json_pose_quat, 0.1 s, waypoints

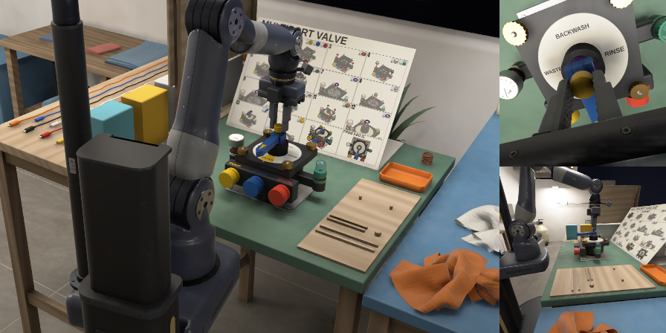R 481 -84 181, 0 0 -100, -25 -97 0, 24. Base. Camera -966 -470 870, 84 27 -48, 32 -95 4
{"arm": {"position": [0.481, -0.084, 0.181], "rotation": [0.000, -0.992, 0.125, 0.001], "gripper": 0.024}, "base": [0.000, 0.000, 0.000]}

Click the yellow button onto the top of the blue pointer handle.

{"arm": {"position": [0.481, -0.084, 0.175], "rotation": [-0.001, -0.993, 0.121, 0.000], "gripper": 0.017}}
